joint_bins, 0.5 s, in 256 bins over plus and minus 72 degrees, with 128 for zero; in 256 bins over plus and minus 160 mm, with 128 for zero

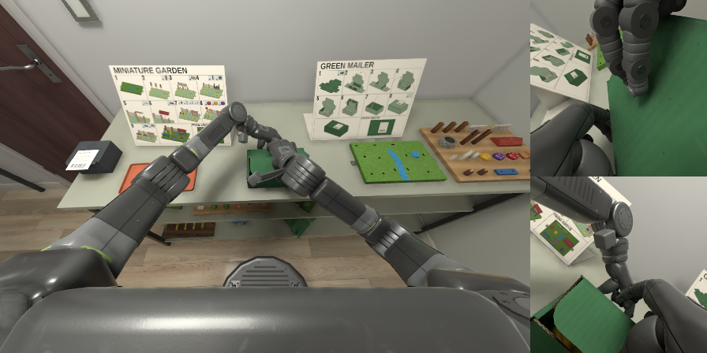R joints 31 20 -51 126 -2 -86 45, 440 -32 917, 31 7 -95, 92 21 32, 93, tips 15 -12 123, 24 97 126, 6 96 126, -10 40 65, -21 39 59. L joints 60 7 -53 48 85 -68 -56, 554 -27 826, -10 -14 -98, -17 98 -12, 47, tips 15 -16 124, 24 -77 125, 6 -77 125, -10 -40 66, -22 -39 59. Torso joints 304. Base. Head 0 55. Camera 79 -1 1382, 55 0 -84, 0 -100 0

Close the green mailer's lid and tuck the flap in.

129 127 130 122 132 131 127 204 128 128 128 128 127 128 128 128 128 128 128 127 128 128 126 128 128 128 128 128 128 128 123 128 128 128 128 127 128 128 128 128 128 128 128 128 128 128 128 128 128 128 128 128
